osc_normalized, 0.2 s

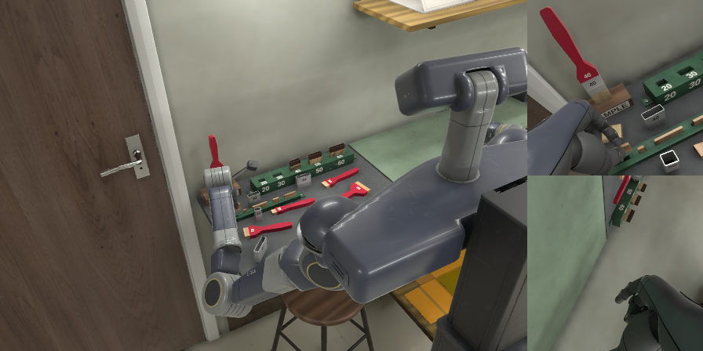R 487 -571 138, 78 -52 -35, 55 84 -1, 49, tips 15 3 124, 15 90 126, 6 44 74, -10 41 66, -21 39 60. L 620 215 62, 0 -26 -96, -100 0 0, 0, tips 15 -40 124, 16 -54 125, 6 -44 64, -9 -41 57, -22 -41 52. Base. Camera -401 527 959, 74 -30 -60, -42 -90 -7

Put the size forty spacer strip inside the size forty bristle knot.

[0.000, 0.000, 0.000, 0.000, 0.000, 0.000, -0.03, 0.000, 0.000, 0.000, 0.000, 0.000, 0.000, 0.000, 0.000, 0.000, 0.000, 0.000, 0.000, 0.000, 0.000, 0.000, 0.068, -0.195, 0.156, 0.000, 0.001, 0.014, 1.00, -0.001, 0.006, 0.004, -0.001, -0.006, 0.001, 0.000, -0.007, -0.002, -0.006, -0.011, -0.001, -0.002, -0.006, -0.001, 0.000, 0.000, 0.000]
